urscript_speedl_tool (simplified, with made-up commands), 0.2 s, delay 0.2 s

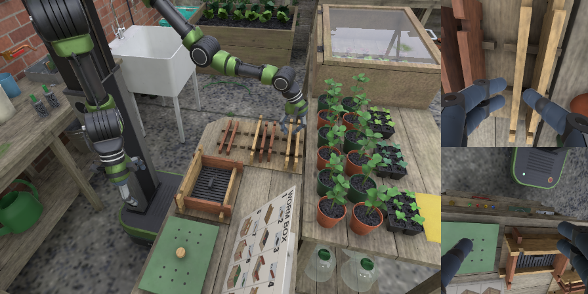R -291 648 491, 9 96 26, -2 -26 97, 100, tips 0 -59 146, 12 58 147, -12 58 147. L 264 760 836, -9 99 -12, 96 6 -26, 19, tips 0 19 145, 12 -18 147, -12 -18 147. Base. Camera 864, -3 71 70, 100 4 0

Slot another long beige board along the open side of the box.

right: speedl(in_tool([0.000, 0.000, 0.000, 0.00, 0.00, 0.00]), a=5)
right: rq_move(52)
right: set_thumb([0.000, 0.000, 0.000])
right: set_index([0.000, 0.000, 0.000])
right: set_middle([0.000, 0.000, 0.000])
left: speedl(in_tool([0.000, 0.000, 0.000, 0.00, 0.00, 0.00]), a=5)
left: rq_move(216)
left: set_thumb([0.000, 0.000, 0.000])
left: set_index([0.000, 0.000, 0.000])
left: set_middle([0.000, 0.000, 0.000])
set_base([0.000, 0.000, 0.00])
